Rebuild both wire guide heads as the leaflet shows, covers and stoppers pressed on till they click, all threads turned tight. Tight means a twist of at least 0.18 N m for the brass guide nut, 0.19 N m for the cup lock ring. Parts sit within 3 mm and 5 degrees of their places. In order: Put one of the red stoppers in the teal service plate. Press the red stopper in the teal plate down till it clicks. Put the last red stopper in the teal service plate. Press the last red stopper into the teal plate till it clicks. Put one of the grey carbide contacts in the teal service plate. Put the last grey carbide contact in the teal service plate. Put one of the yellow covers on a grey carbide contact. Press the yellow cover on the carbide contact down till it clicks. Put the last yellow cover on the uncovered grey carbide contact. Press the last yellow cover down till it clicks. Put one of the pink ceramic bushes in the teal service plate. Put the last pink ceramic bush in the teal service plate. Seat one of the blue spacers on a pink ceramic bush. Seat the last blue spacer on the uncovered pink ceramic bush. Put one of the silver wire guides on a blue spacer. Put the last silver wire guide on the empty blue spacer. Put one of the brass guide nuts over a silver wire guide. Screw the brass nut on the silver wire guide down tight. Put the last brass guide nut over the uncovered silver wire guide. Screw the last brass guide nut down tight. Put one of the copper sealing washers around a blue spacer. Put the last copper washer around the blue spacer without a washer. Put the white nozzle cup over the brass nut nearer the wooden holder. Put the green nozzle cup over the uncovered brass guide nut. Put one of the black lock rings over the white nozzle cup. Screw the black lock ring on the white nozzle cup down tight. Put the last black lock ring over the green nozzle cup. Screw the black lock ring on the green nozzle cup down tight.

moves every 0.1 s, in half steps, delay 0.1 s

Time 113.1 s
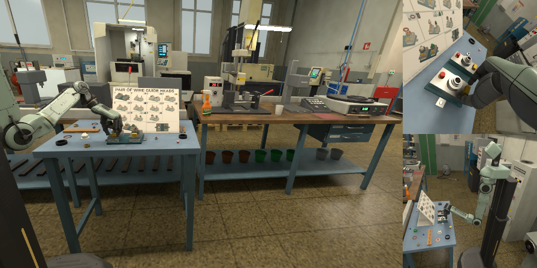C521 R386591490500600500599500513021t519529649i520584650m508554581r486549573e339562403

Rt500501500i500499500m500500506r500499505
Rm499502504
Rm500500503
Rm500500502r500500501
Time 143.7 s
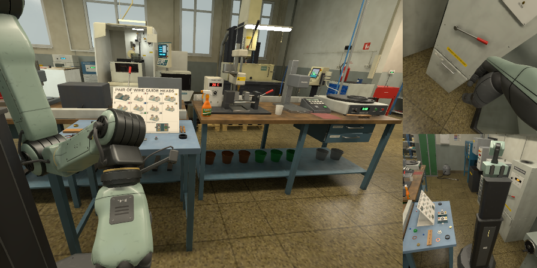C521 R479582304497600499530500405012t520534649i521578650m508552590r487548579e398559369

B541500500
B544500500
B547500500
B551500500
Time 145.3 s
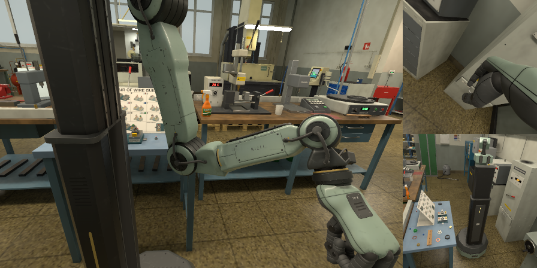C521 R580582312497600499530500405012t520534649i521578650m508552590r487548579e495559376

R502500500 B566500500
B565500500
B565500500
B564500500
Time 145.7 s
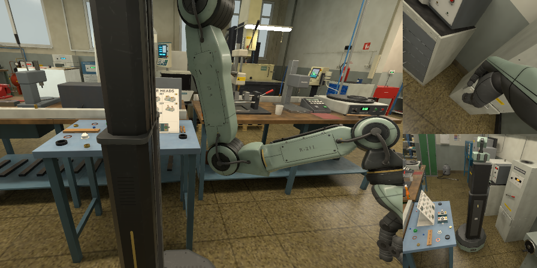C521 R606582314496600499530500405012t520534649i521578650m508552590r487548579e524559379

B562500500
B560500500
B559500500
B557500499
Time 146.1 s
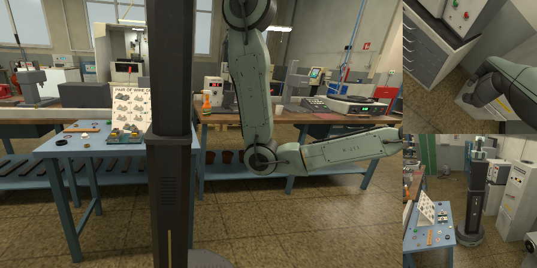C521 R637582317496600499530500405012t520534649i521578650m508552590r487548579e552559381

B554500499
B551500500
B549500500
B546500500
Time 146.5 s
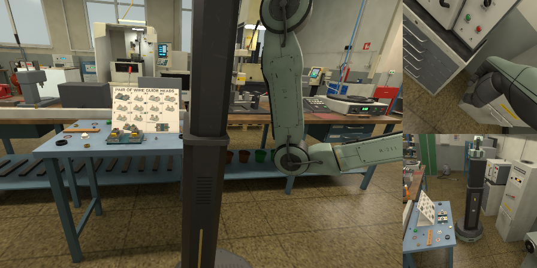C521 R657582318496600499530500404012t520534649i521578650m508552590r487548579e576559383

B543500500
B539500500
B536500500
B532500500
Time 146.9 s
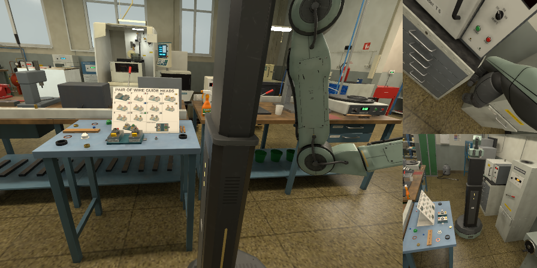C521 R679582320496600499530500404012t520534649i521578650m508552590r487548579e596559384

B529500500
B525500500
B521500500
B516500500
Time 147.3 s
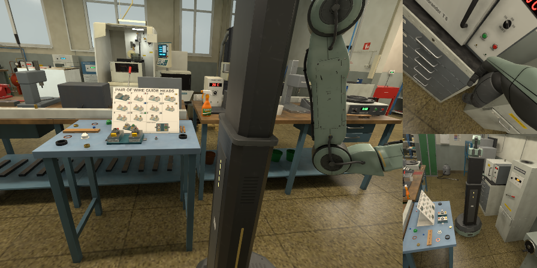C521 R691582321496600499530500404012t520534649i521578650m508552590r487548579e609559385

B512500500
B508500500
B504500500
B501500502
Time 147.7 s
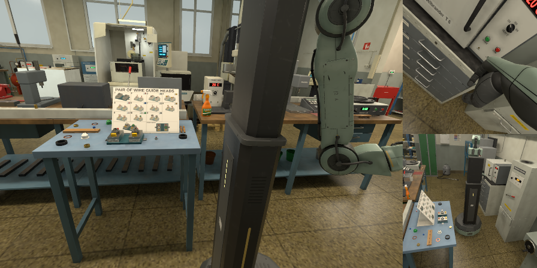C521 R695582321496600499530500404012t520534649i521578650m508552590r487548579e614559386

B500500506
B500500513
B500500520
B500500526
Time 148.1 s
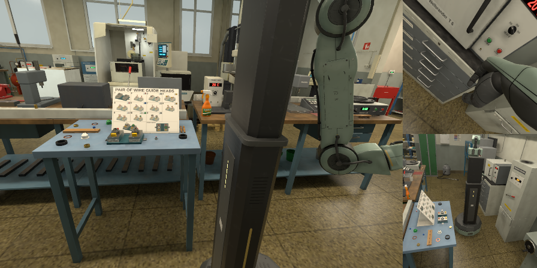C521 R697582323497600499531500405012t520534649i521578650m508552590r487548579e615559387

R500500502 B500500531
R500500502 B500500537
B500500543
B500500547
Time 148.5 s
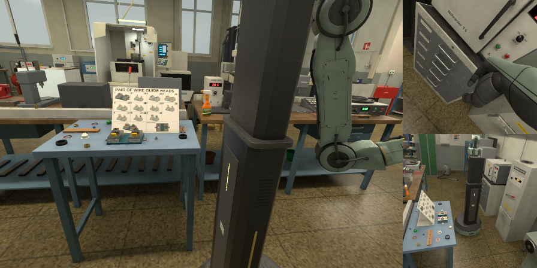C521 R704582338497600499542500409012t520534649i521578650m508552590r487548579e615559391

R500500502500498500500 B500500551
B500500555
R500500500 B500500560
B500500563
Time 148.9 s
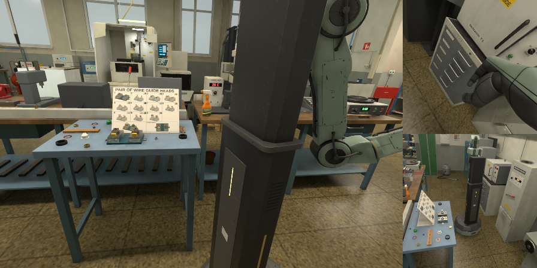C521 R712582360497600498557500418012t520534649i521578650m508552590r487548579e615559397

B500500564
B500500566
B500500568
B500500568
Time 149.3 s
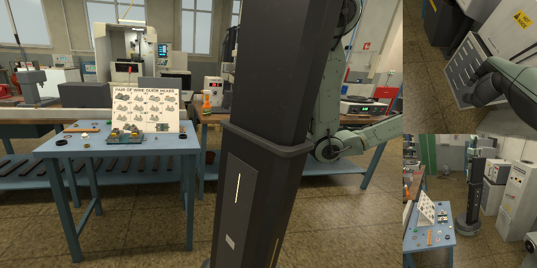C521 R716582388497600497572500431012t520534649i521578650m508552590r487548579e614559406

B500500567
B500500567
B500500566
B500500565
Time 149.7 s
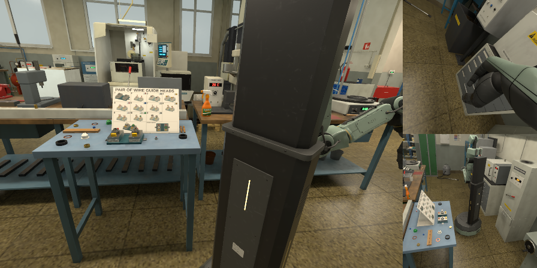C521 R715582418498600497585500447012t520534649i521578650m508552590r487548579e611559414

B500500562
B500500560
B500500556
B500500552
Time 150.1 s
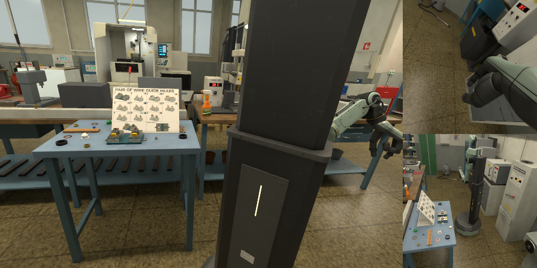C521 R709582442499600497593500462012t520534649i521578650m508552590r487548579e607559421

B500500547
B500500542
B500500537
B500500532
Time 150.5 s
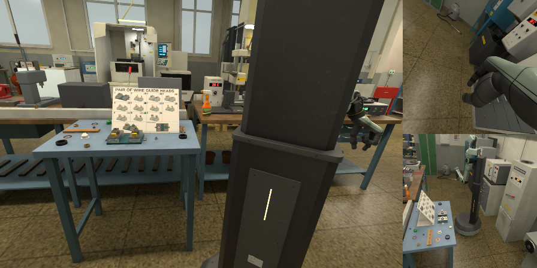C521 R701582461499600496597500476012t520534649i521578650m508552590r487548579e603559425

B500500526
R502500499 B500500520
B500500513
R500500497 B500500507
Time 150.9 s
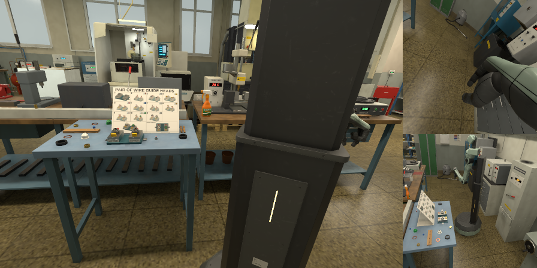C521 R694582472499600496599500485012t520534649i521578650m508552590r487548579e600559428

R500500497500502500500
hold
hold
R498496491500496500500
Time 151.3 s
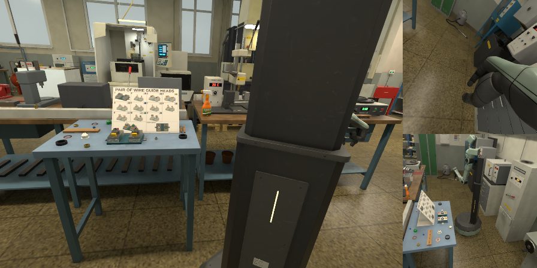C521 R694582472500600496599500485012t520534649i521578650m508552590r487548579e600559428

R493492478500492500500
R488488460500486500500
R483482440501480502500
R480476423503476500500
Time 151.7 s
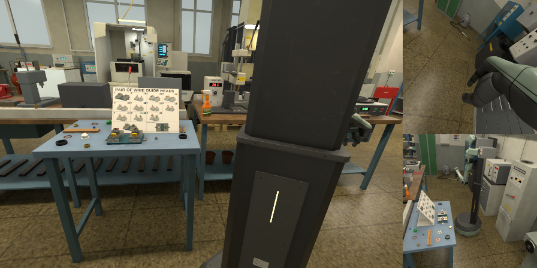C521 R692580466500600496600500493012t520534649i521578650m508552590r487548579e597560425

R477474412502472499500
R478476419500474500500
R481480434500478500500
R487488455498484501500
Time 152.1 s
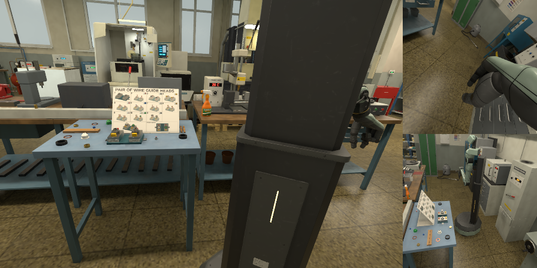C521 R687575448501600498599500513012t520534649i521578650m508552590r487548579e589562417

R493492473498492501500
R496496488
hold
R500500500500500500500
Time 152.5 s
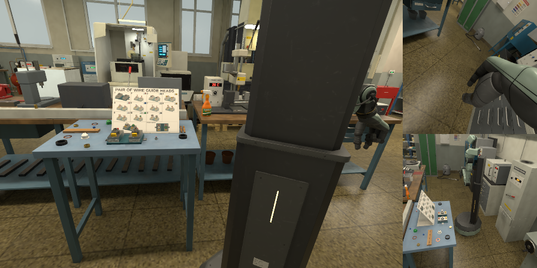C521 R686573443501600498598500519012t520534649i521578650m508552590r487548579e587562416

hold
B500500501
B504500503
B510500506
B517500510
B523500515
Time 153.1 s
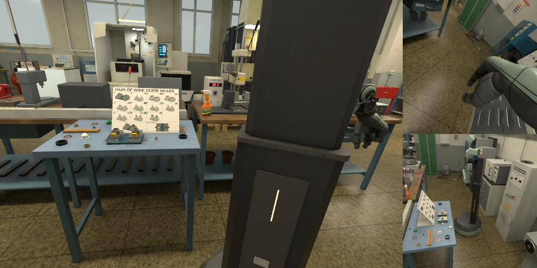C521 R686573445501600498598500520012t520534649i521578650m508552590r487548579e587562418

B530501519
B536501522
B542501524
B547501527
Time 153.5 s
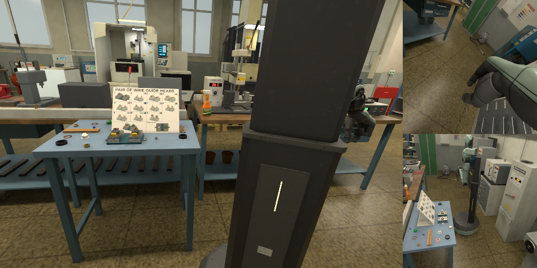C521 R687573464501600498597500525012t520534649i521578650m508552590r487548579e590562430

B551501531
B555502534
R499500503 B558502536
B560502535
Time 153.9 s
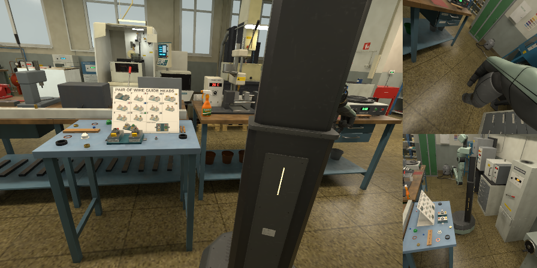C521 R688573495501600498594500534012t520534649i521578650m508552590r487548579e594562453

B562502537
B564502538
B563502538
B562502538
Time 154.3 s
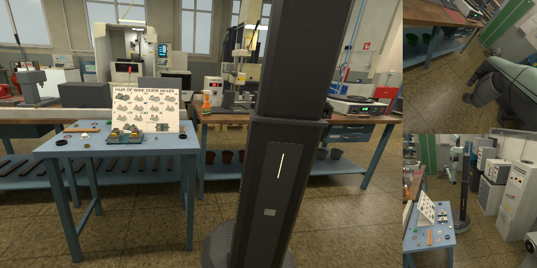C521 R684573534501600498590500544012t520534649i521578650m508552590r487548579e596562481

B561502537
B558502535
B555502533
B552502531
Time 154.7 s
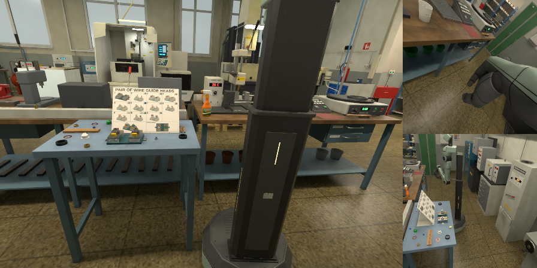C521 R676573572501600498584500554012t520534649i521578650m508552590r487548579e595562509

B547502528
B543501525
B538501521
B531501519
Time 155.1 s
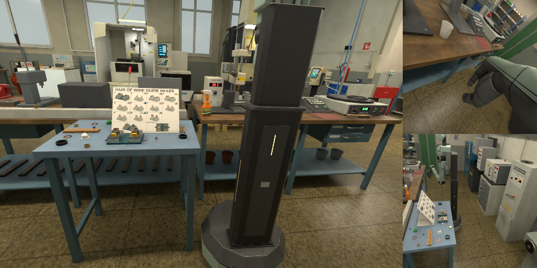C521 R666573600502600498579500562012t520534649i521578650m508552590r487548579e591562530

R501500496 B524501515
B518501509
B511501505
hold
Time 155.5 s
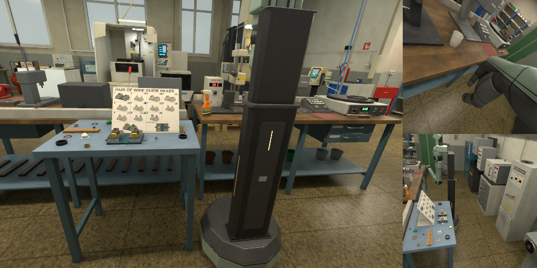C521 R661573615502600498576500565012t520534649i521578650m508552590r487548579e588562542

hold
hold
hold
hold
